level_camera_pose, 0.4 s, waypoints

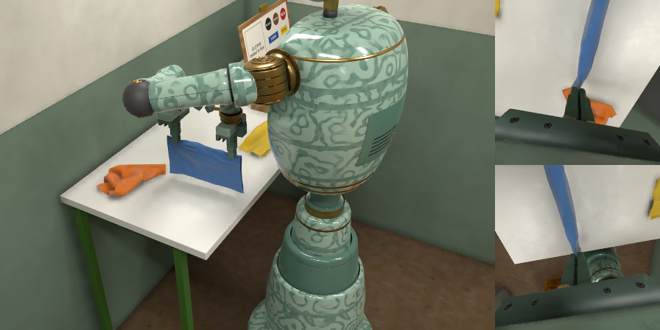R -49 916 1376, 1 100 -1, 45 0 89, 2. L -232 916 1468, 0 100 0, -44 0 -90, 2. Base. Camera 1075, 0 57 82, 100 0 0
R488729594501600499545500589002 L442729617500600500456500410002 B500500500

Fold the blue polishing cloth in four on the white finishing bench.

R489731596500600498545502589005 L443731619499600498456497410000
